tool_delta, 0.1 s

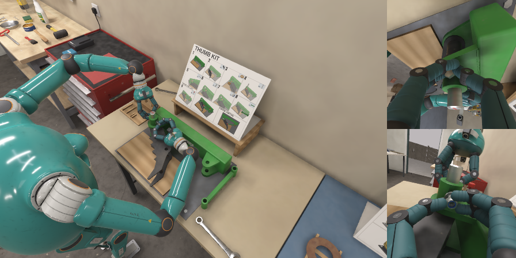R -166 776 711, -67 -5 74, 71 -31 63, 8, tips 0 -15 129, 12 8 130, -12 12 130. L -214 774 762, 21 89 -40, 89 -1 45, 0, tips 0 10 143, 12 4 141, -12 -16 146. Base. Camera 900, 0 75 66, 100 0 0

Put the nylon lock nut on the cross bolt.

R501500502500500500492t500503499i500498499m500494496 L500500500500500500500t500480489i500507496m500524489 B500500500
